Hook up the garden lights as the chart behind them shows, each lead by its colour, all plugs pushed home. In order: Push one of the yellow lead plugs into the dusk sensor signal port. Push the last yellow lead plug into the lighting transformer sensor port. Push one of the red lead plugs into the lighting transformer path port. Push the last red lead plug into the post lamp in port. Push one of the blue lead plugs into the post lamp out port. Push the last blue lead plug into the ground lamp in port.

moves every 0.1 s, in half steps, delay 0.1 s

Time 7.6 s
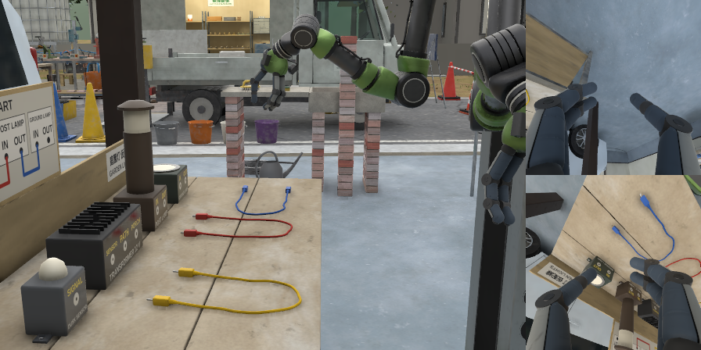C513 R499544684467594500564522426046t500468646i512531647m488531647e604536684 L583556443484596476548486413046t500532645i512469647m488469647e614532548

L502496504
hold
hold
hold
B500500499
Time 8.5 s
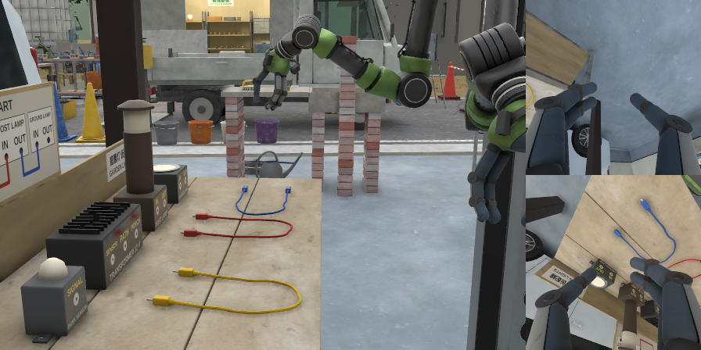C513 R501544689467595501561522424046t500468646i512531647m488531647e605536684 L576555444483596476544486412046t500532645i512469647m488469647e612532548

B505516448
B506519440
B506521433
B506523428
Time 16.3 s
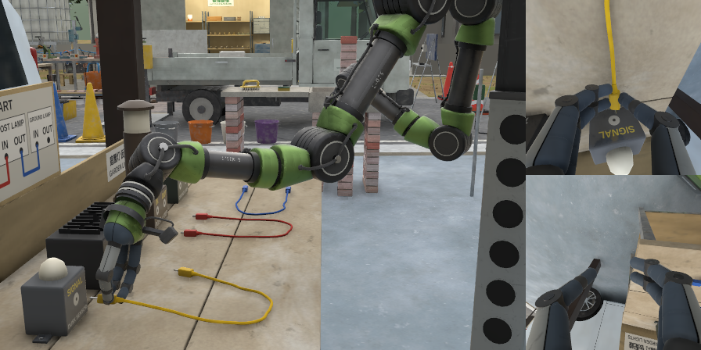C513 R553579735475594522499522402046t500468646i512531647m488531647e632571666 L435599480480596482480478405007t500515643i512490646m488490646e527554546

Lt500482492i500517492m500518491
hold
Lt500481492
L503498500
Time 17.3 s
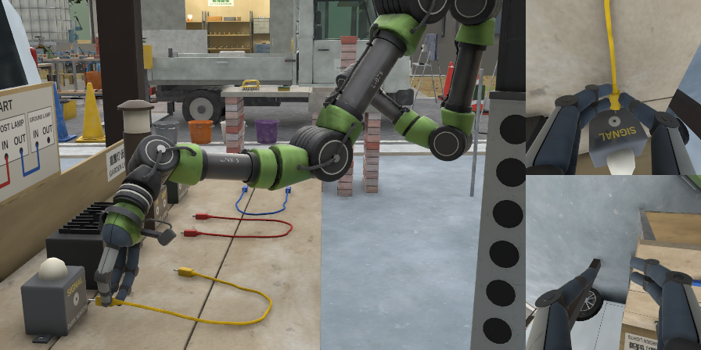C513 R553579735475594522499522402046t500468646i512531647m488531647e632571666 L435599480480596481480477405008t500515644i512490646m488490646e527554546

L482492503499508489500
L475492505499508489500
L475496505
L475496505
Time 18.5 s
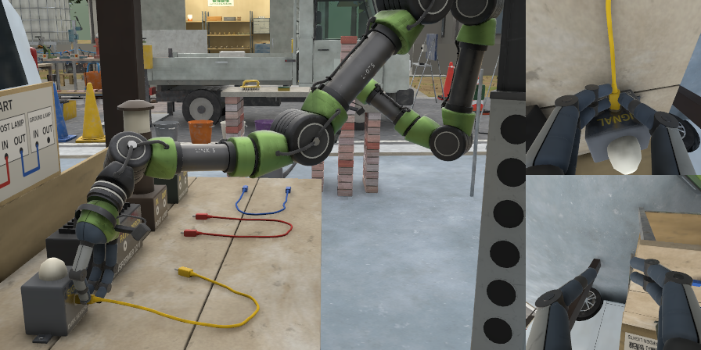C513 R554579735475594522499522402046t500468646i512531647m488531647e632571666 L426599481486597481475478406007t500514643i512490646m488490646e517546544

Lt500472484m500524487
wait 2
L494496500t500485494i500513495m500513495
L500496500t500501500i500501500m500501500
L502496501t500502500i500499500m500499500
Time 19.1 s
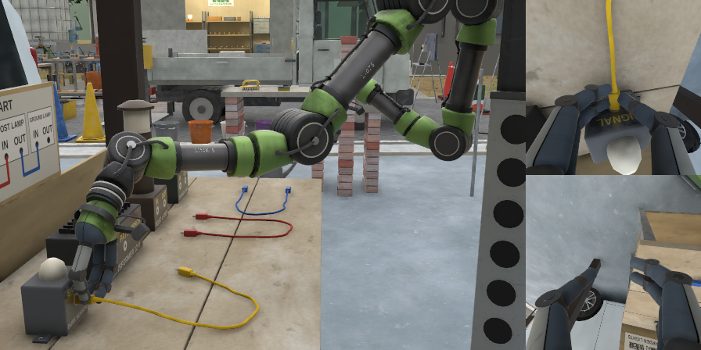C513 R554579735475594522499522402046t500468646i512531647m488531647e631571666 L426599481486597481475478406007t500514643i512490646m488490646e516546544

L502494501t500503500i500498500m500498500
L502474501500502503500t500503500i500497500m500497500
L509452502500504503500t500508501i500489500m500488500
L521434513500512513500t500517501i500480499m500481500
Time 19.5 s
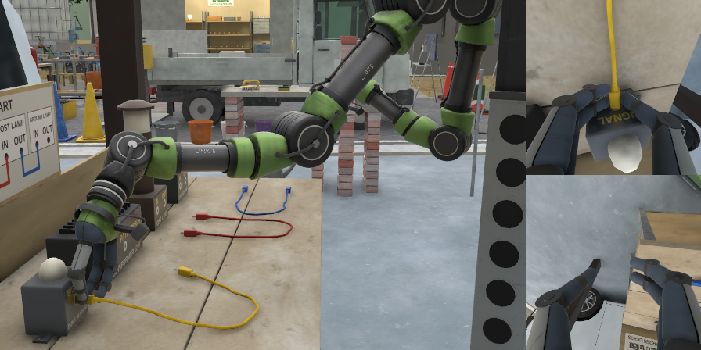C513 R553579735476595522499522402046t500468646i512531647m488531647e631571666 L425598481485597481475478406014t500518644i512486647m488487647e517547544

L535430533499522523500t500513501i500481499
L550440567498528524500t500507501i500489500
L560452599496528520500i500497500
L568470620496524510500i500501500
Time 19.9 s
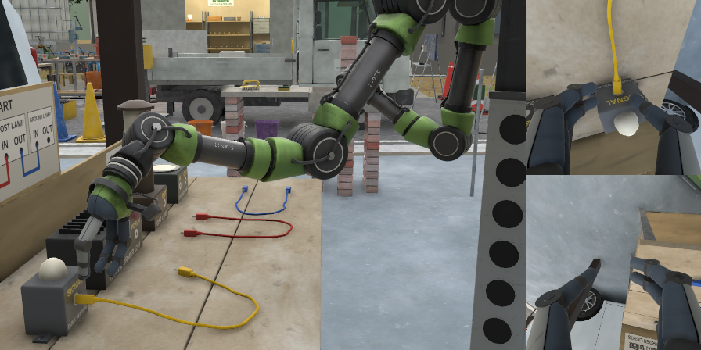C513 R553579735475594522499522402046t500468646i512531647m488531647e632571666 L429588486474595483468475409046t500532645i512468646m488470647e527555548

L577486628500520503500
L586500624505520497500t500501500
L592510619511520494500
L598520613514522493500
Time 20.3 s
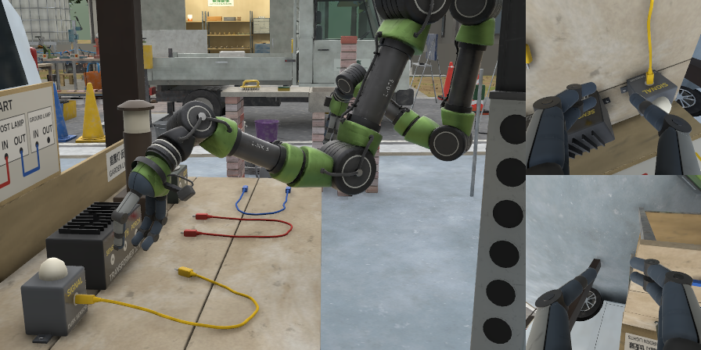C513 R553579735475595522499522402046t500468646i512531647m488531647e632571666 L441584506468594486458472414046t500532646i512468646m488469647e543565558

L597532608515522495500
L584544586515520497500
L564550563513518500500
L538540535
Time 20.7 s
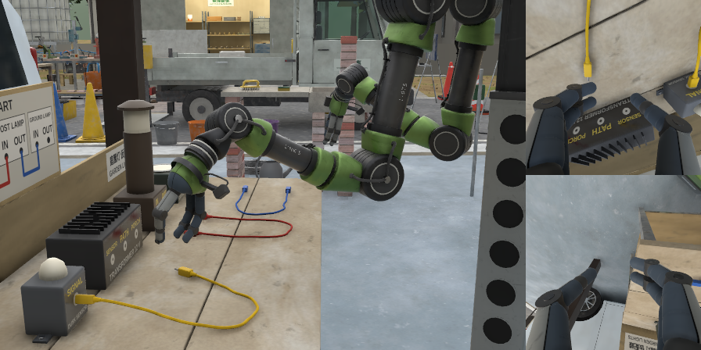C513 R553579735475594522499522402046t500468646i512531647m488531647e632571666 L456589524469595497447480418047t500533646i512468646m488468647e559570565

hold
L506508505
hold
hold
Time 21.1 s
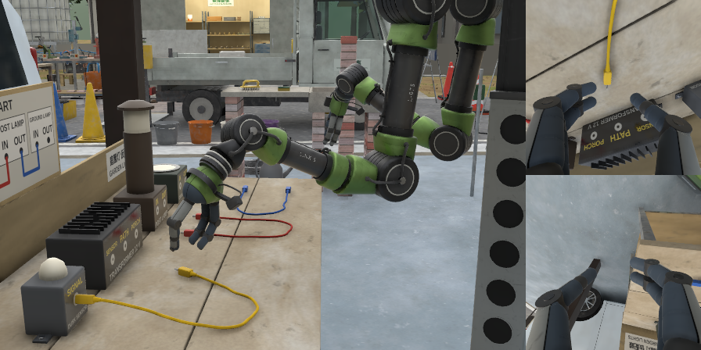C513 R553579735475594522499522402046t500468646i512531647m488531647e632571666 L460594528468595501443482420047t500533646i512468646m488468647e566571567

hold
L503518500509500487500t500495500i500505500m500505500
L500540500518498473500
L498558499524498466500t500495500m500505500
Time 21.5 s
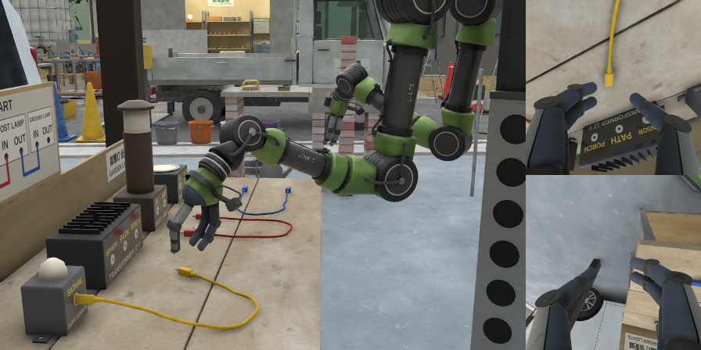C513 R553579735475594522499522402046t500468646i512531647m488531647e632571666 L461596529472596504443486419043t500531646i512470646m488470647e565571567

L497562497524498466500t500495500i500505500m500505500
L498556499517498475500t500495500i500505500m500505500
L501542498509500487500t500495500m500505500
L504526501t500495500i500504500m500505500
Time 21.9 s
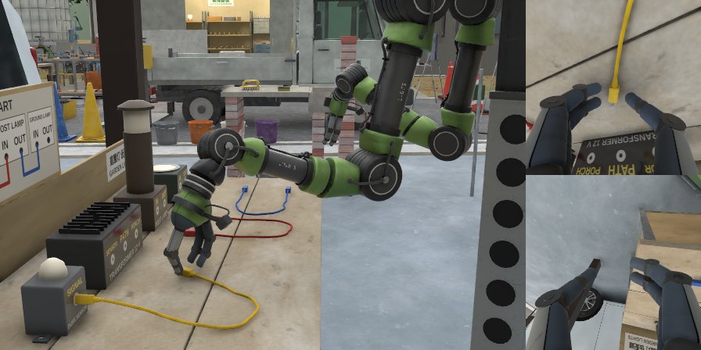C513 R553579735475594522499522402046t500468646i512531647m488531647e632571666 L460606529489598515443506418031t500525646i512476646m488476647e556569563

Lt500495500i500504500m500505500
Lt500495500i500504500m500505500
Lt500495500i500504500m500505500
Lt500495500i500504500m500505500
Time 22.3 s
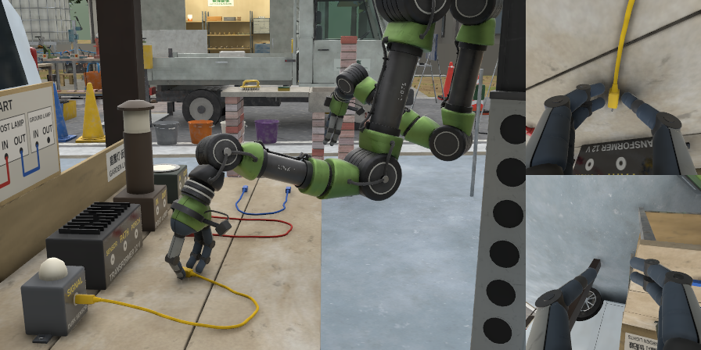C513 R554579735475594522499522402046t500468646i512531647m488531647e632571666 L460608528490598516443507418021t500520645i512480646m488482647e556569563

Lt500495500i500504500m500505500
Lt500495500i500504500m500505500
Lt500495500i500504500m500505500
Lt500501500i500504500m500500499
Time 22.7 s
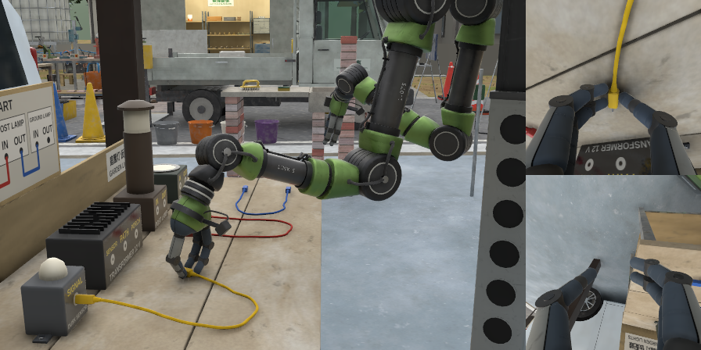C513 R553579735475594522499522402046t500468646i512531647m488531647e632571666 L460608528490598516443507418013t500515646i512485646m488486647e556569563

Li500505500m500500499
Lt500493498i500504499m500507498
Lt500481492i500512495m500517494
Lt500470484i500520490m500524489
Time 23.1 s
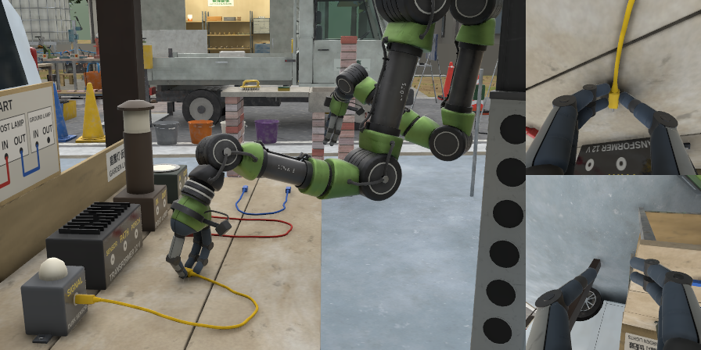C513 R553579735475594522499522402046t500468646i512531647m488531647e632571666 L460608529490598516443507418011t500515645i512487647m488487647e556569563

Lt500468481i500523488m500526487
Lt500470482i500523488
Lm500527486
L498484499497496503500
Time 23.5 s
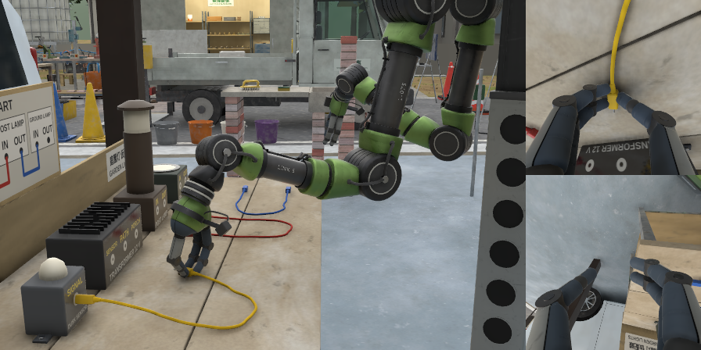C513 R553579735475594522499522402046t500468646i512531647m488531647e632571666 L461608529490598516443508418007t500512644i512488646m488488647e556569563

L494458498493492505500
L469432487485482511500t500474486i500521490m500525488
L436422474476470519500t500479490i500516493m500520491
L411436465476458519500t500480490
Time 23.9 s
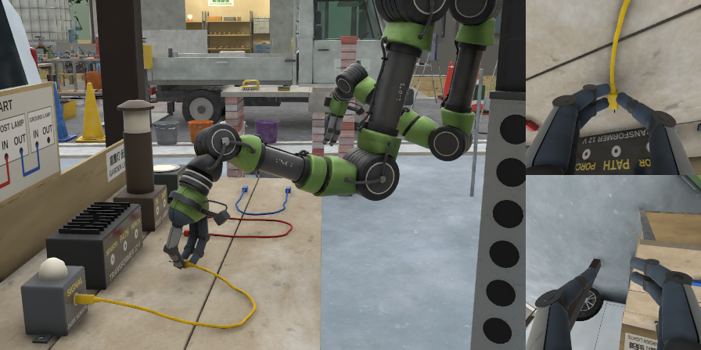C513 R553579735475594522499522402046t500468646i512531647m488531647e632571666 L458601527486598511448502415007t500512644i512488646m488488647e555569563

L405464466481448513500
L419494478489448506500
L440516496492456501500
L464520508496470499500t500478489i500517492m500521490
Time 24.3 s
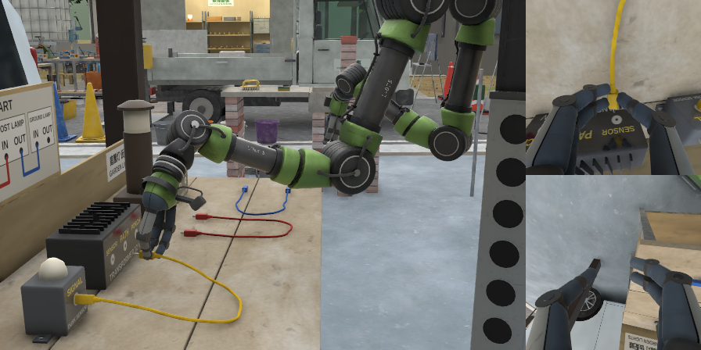C513 R553579735475594522499522402046t500468646i512531647m488531647e632571666 L443596522479598495474490404008t500512644i512488646m488488647e542565562

L484514510497482497500t500479490i500516492m500520491
hold
hold
hold
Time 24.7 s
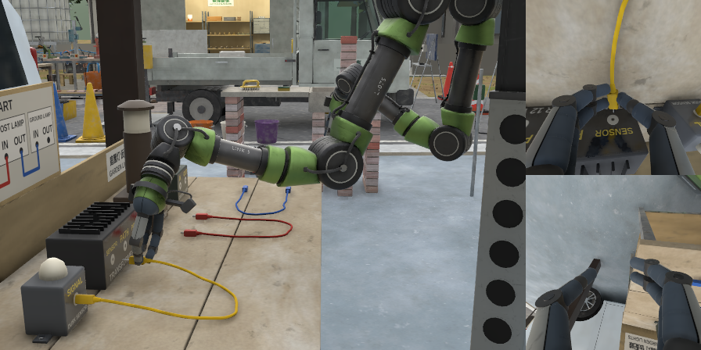C513 R553579735475594522499522402046t500468646i512531647m488531647e632571666 L439599523481598491484488402008t500512644i512488646m488488647e536563562

hold
L497498500500506500500
L492496501500510497500
L487496500500512494500
L484494500500512494500
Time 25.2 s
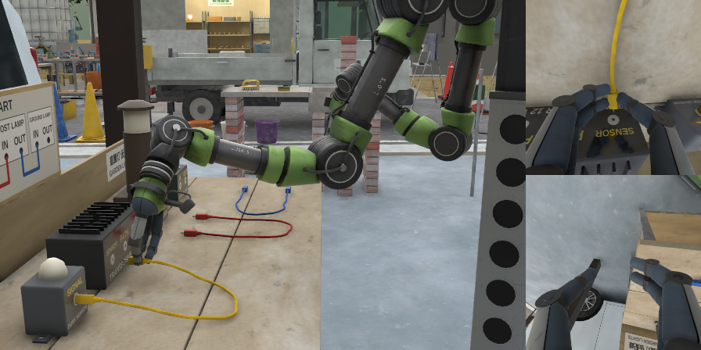C513 R553579735475594522499522402046t500468646i512531647m488531647e632571666 L438599523481598492481488402008t500512644i512488646m488488647e535562562

L482496500498510496500
L480496501
L478498504
L478496504
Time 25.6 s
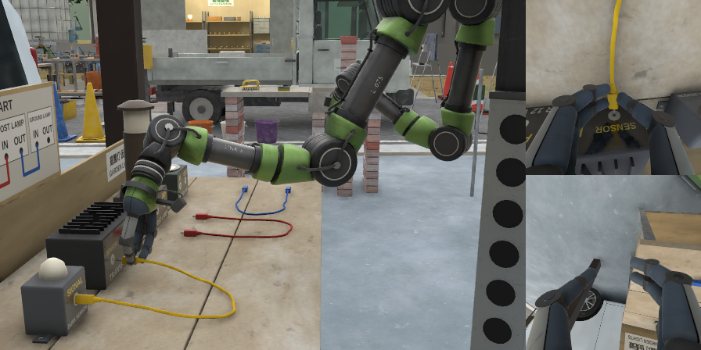C513 R553579735475594522499522402046t500468646i512531647m488531647e632571666 L435599523484598492475488404008t500512644i512488646m488488647e532561561

L476496503
L478498504
L476498503t500477488i500519490m500522489
L476498503t500474486i500522489m500525488
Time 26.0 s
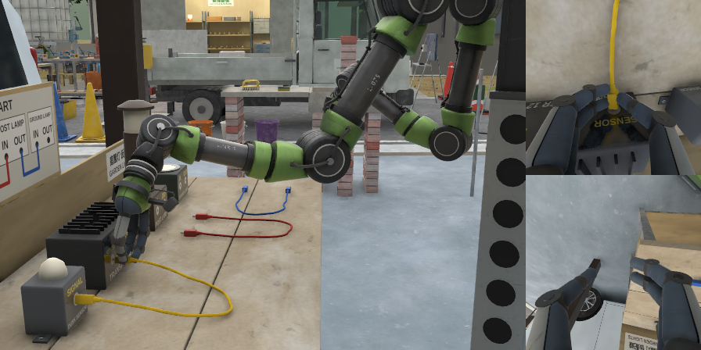C513 R553579735475594522499522402046t500468646i512531647m488531647e632571666 L432599523484598492475488404008t500512644i512487646m488488647e529559561

L479498503t500472484i500524488m500527486
L485498503
Lt500471482i500523488m500526486
hold
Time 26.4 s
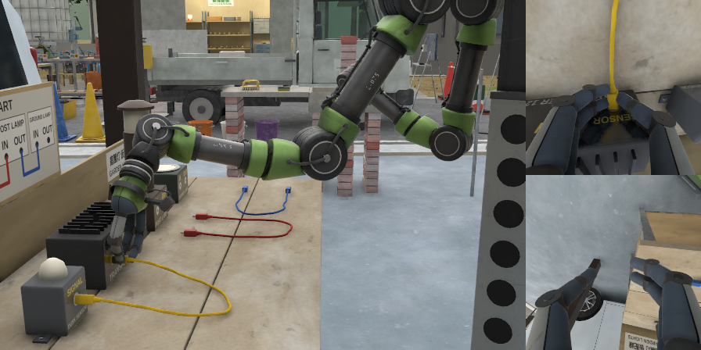C513 R554579735475594522499522402046t500468646i512531647m488531647e632571666 L430599523485599492475489404007t500512644i512488646m488488647e527557561

hold
L493498502t500485493i500512495m500514494
L502498501t500501500i500501500m500501500
Lt500502500i500499500m500499500
L502494501t500502500i500498500m500498500
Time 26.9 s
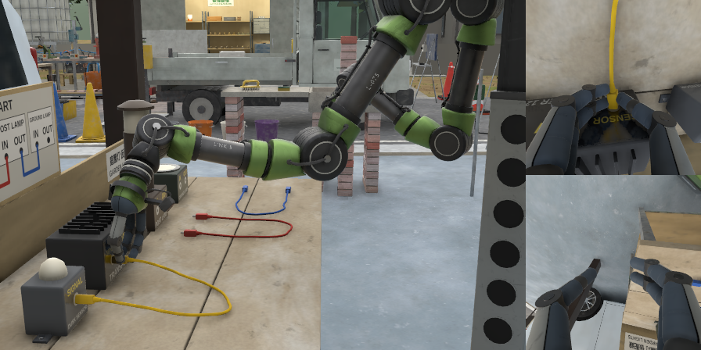C513 R554579735475594522499522402046t500468646i512531647m488531647e631571666 L430599523484598492475488404009t500513644i512487646m488487647e527558561

L506472502502498504500t500503500i500497500m500496500
L511446509502498507500t500508500i500493500m500491500
L518428547503496518500t500519501i500482500m500483500
L519428591505494528500t500515501i500485500
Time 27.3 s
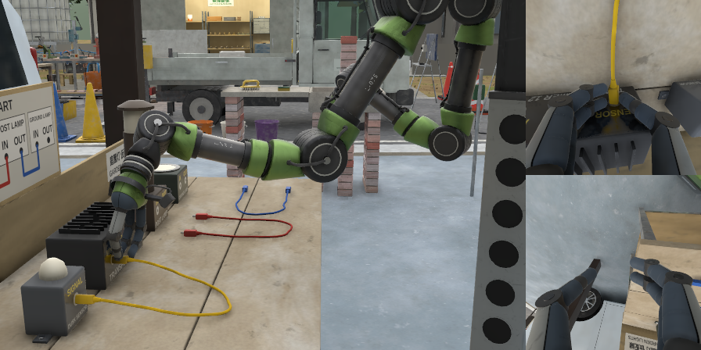C513 R553579735476595522499522402046t500468646i512531647m488531647e632571666 L430595524482598493476488404018t500518644i512483646m488483647e528558561

L524442629506492529500i500490500
L528460648507492522500i500497500
L536478655511492512500
L547490654511494502500
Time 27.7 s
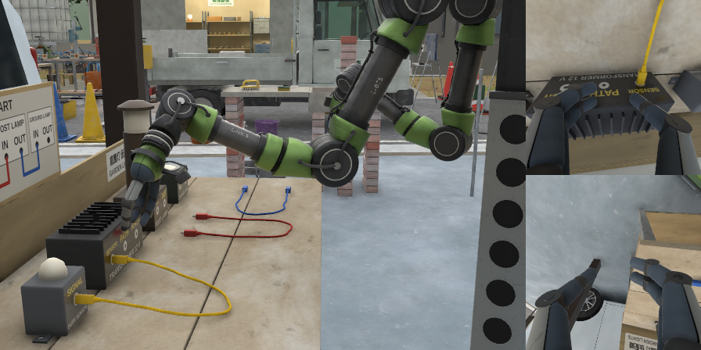C513 R553579735475594522499522402046t500468646i512531647m488531647e632571666 L433585542468595494481488403046t500532645i512469646m488469647e536563568

L561498650514496496500
L573506645512496492500
L582516637512496489500
L587528628510494488500
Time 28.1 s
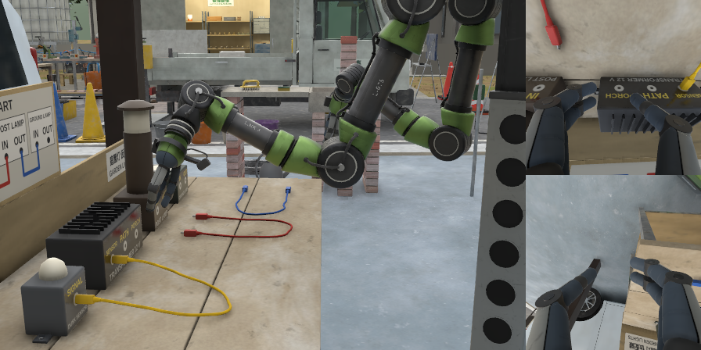C513 R553579735475594522499522402046t500468646i512531647m488531647e632571666 L442584567468595499485494401047t500532645i512469646m488468647e542565575

L578544602509494489500
L564552573
L540542540
L520524517
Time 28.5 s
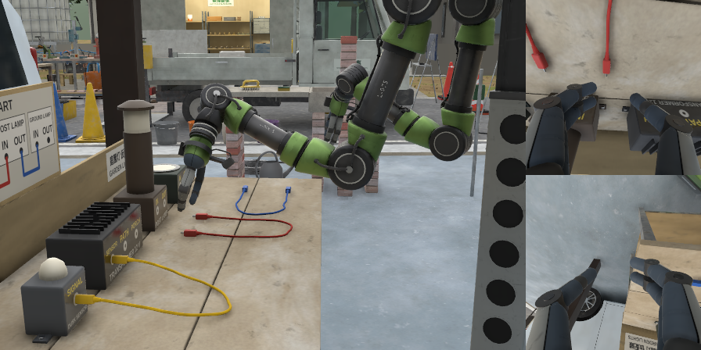C513 R553579736475595522499522402046t500468646i512531647m488531647e632571666 L455591586473596503488499401047t500532645i512469646m488468647e549568578

L506508505503500500500
hold
hold
hold
